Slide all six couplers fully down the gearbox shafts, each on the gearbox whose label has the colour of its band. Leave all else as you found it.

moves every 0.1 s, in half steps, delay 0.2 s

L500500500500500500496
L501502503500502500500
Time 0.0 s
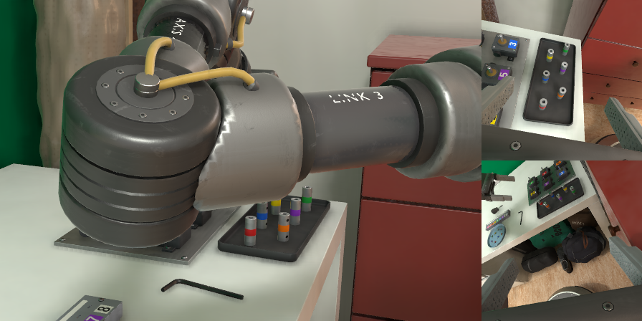C515 R628521492419559505530534589110e736510470 L509551470531562572593496463110e486529361

L501508507499506502488
L504518517497512503500
L506530528496520505485
L507540540495528507500
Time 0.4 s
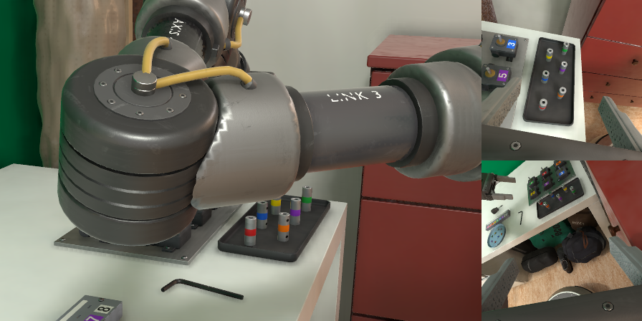C515 R628521492419559505530534589110e736510470 L509552471533562571592497461095e485529362

L509548547494532508482
L510554550492536510500
L509556551492536510482
L507554551492536510500
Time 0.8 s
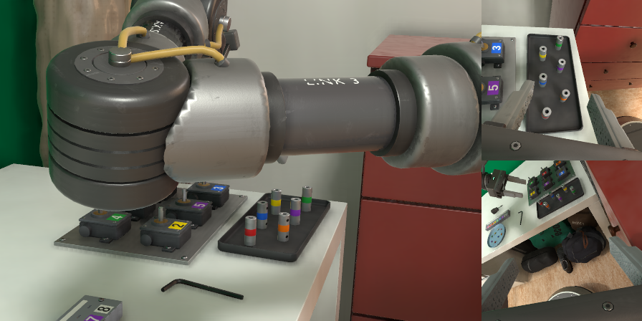C515 R628521492419559505530534589110e736510470 L511560479543567561583499444063e481527373

L508554549494536510487
L508550544494534510500
L505544541494530508496
L505532530495522507500
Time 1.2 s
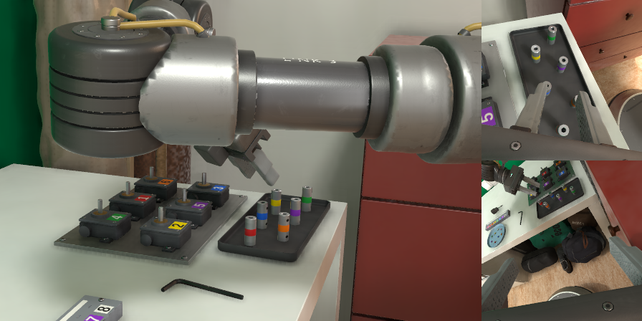C515 R628521492419559505531534589110e736510470 L512571489552573545565500424036e476523392

L502522520496514505500
L502510512498508504500
L500504504
hold
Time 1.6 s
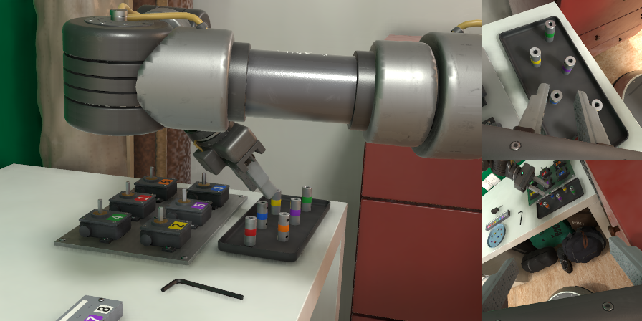C515 R628521492419559505530534589110e736510470 L513578495555576535554500416032e475523407

hold
L500500500
L502510501
L504522502500500500497
L506536502
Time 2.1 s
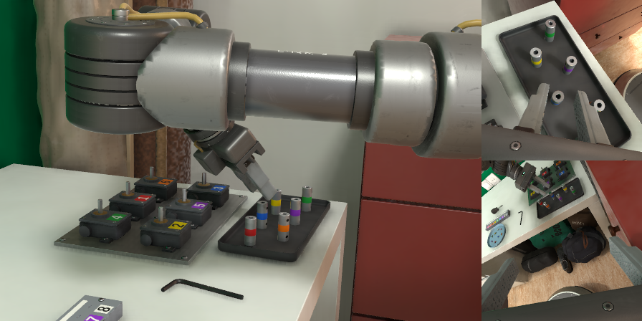C515 R628521492419559505530534589110e736510470 L513578495555576534553500415032e475523408

L505544504
L501540503500500500497
L500530500
L500516500
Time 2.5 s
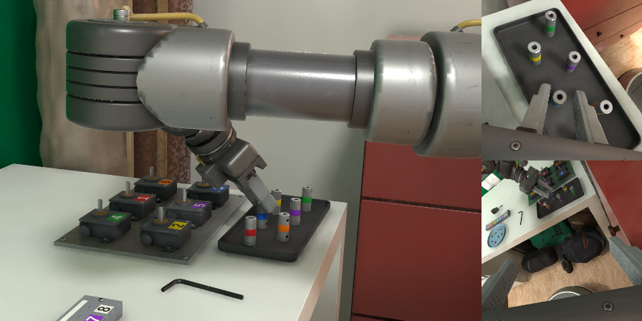C515 R628521492419559505530534589110e736510470 L514584496555576534553500415029e475523409

hold
L500500500
L500500500500500500474
hold
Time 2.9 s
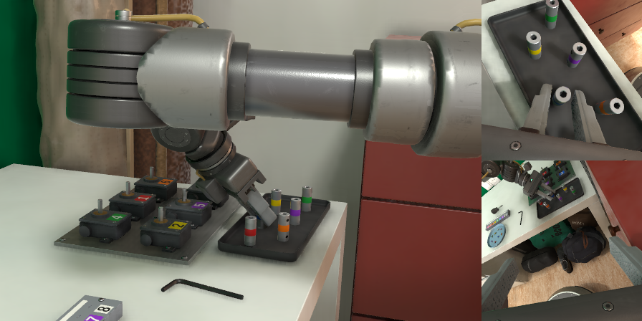C515 R628521492419559505530534589110e736510470 L514589496555576534553500415026e475523410

hold
hold
L501496498
L500488500
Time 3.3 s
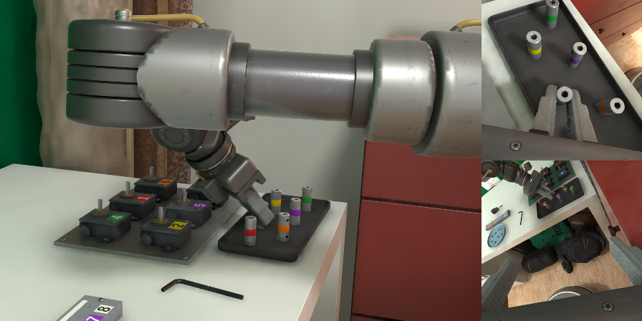C515 R628521492419559505530534589110e736510470 L514589496555576534553500415013e475523410

L500478500
L500458500e499506497
L498438504
L486430518500496500500
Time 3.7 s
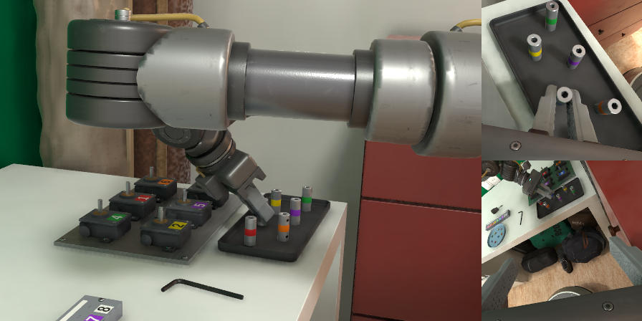C515 R628521492419559505530534589110e736510470 L514587496555576534553500415014e475523409

L473434534500490500500
L464454546500480500500
L460476550500470500500
L450492557500464500500
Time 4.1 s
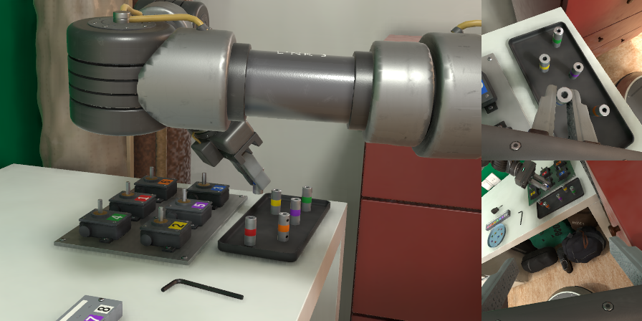C515 R628521492419558505530534589110e736510470 L511574499554576536556500417014e475523411

L445498564500462500500
L443500563500462500500
L450500557501464503500
L463500541501468503500
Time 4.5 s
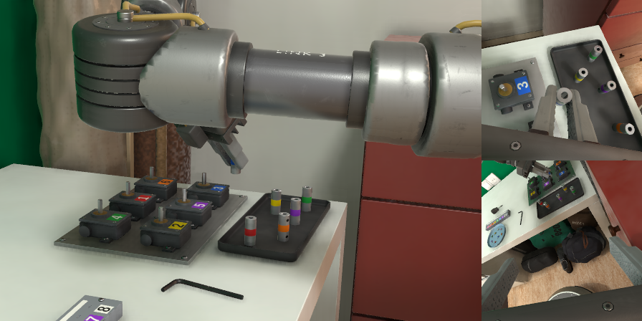C515 R628521492419559505530534589110e736510470 L502571510545576547573499431014e476523416

L473500528502476501500
L477504525500486500500
L477508525500494500500
L483514521
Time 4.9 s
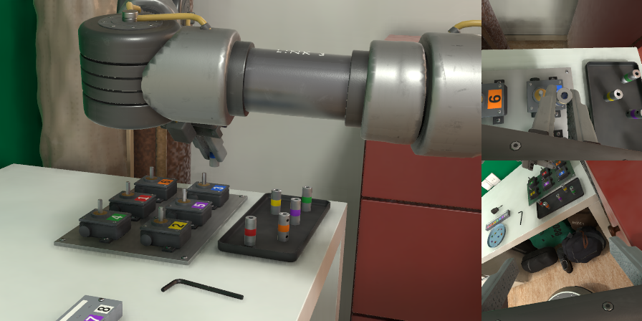C515 R628521492419559505530534589110e736510470 L494571520533576555586500448014e476523419

L490516513
L496510505
hold
hold
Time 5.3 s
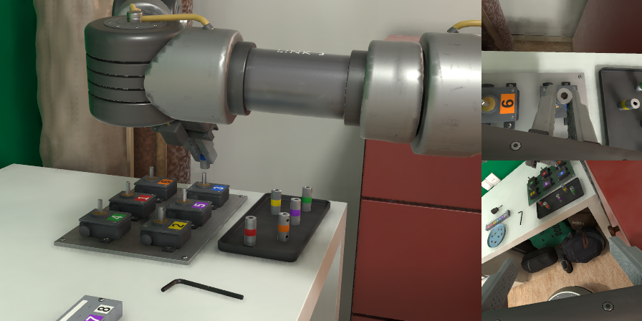C515 R628521492419559505530534589110e736510470 L490574524532576556587499451014e477524423

hold
hold
L500502500497498503500
L499504502493498506500
L501508503493498506500
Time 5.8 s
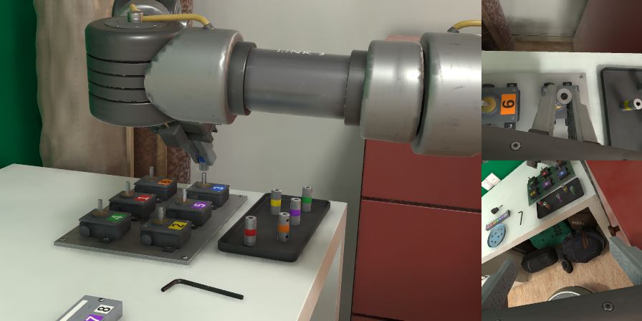C515 R628521492419559505530534589110e736510470 L490574524532576556587500451014e477524423

L501510503
L502512501
L501510498
L499510497
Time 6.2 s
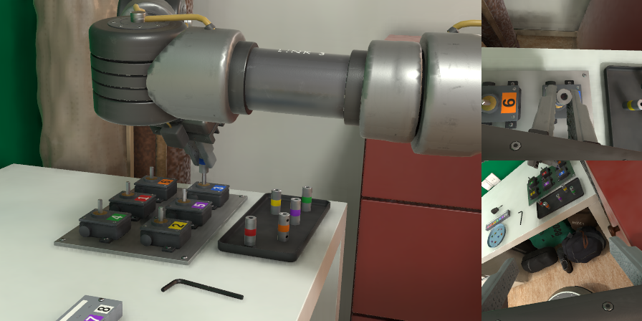C515 R628521492419559505530534589110e736510470 L490576524529579554588501452014e477524426

L501510498
L501512498
L501514498498500499500
L501518498
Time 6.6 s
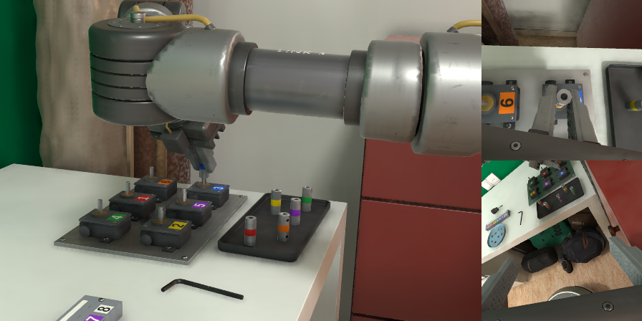C515 R628521492419559505530534589110e736510470 L490577524529579554588501452014e477524425

L501522498
L499502502500500500500
L498500499497500501500
hold
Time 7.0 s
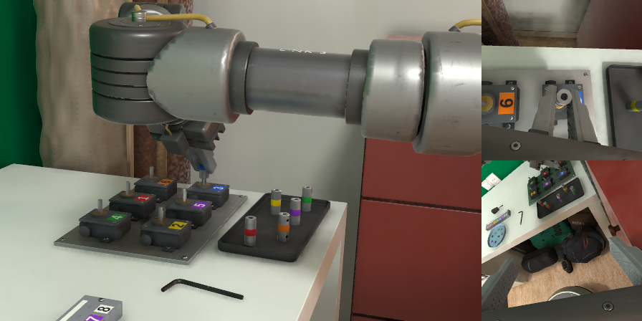C515 R628521492419558505530534589110e736510470 L490578524529578555588501452015e477524425

hold
hold
hold
L501500498500500500500
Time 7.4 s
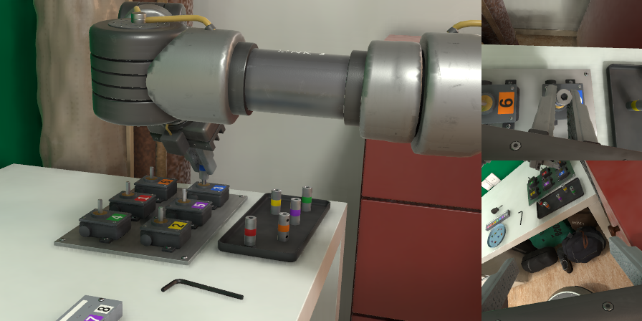C515 R628521492419558505530534589110e736510470 L490578524529579554588501452015e477524425

L499504497
L498508499
L498512499
L499516497
L499520497
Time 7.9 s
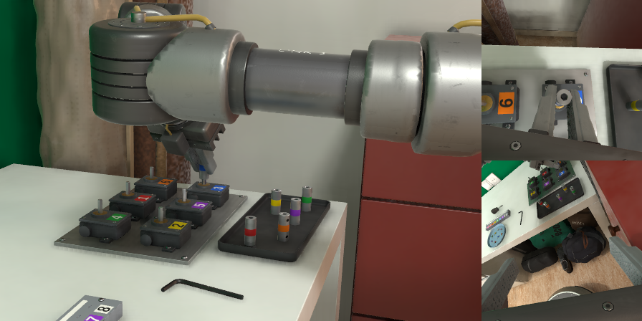C515 R628521492419558505530534589110e736510470 L490578524529579554588501452015e477524425

L499524497
hold
hold
hold
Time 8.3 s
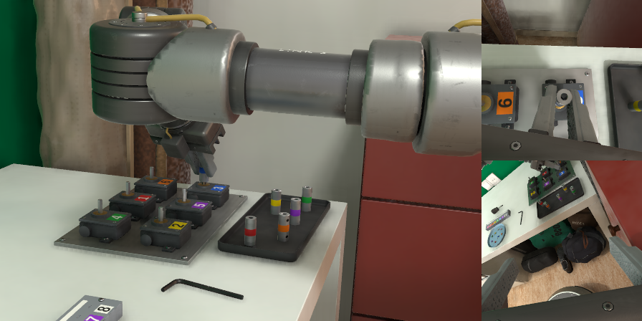C515 R628521492419558505530534589110e736510470 L490580524529579554588501452015e477524425

L499502497498500499514
L499500497499500502518
L499500497499500502500
L500498500500500500500
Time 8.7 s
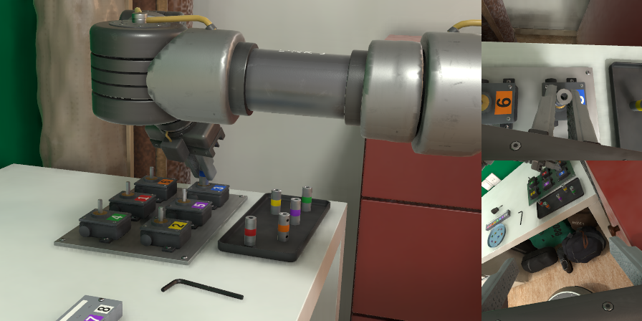C515 R628521492419558505530534589110e736510470 L490581524530579554588500452015e477524425

hold
L502496501
L500488500
L501474498
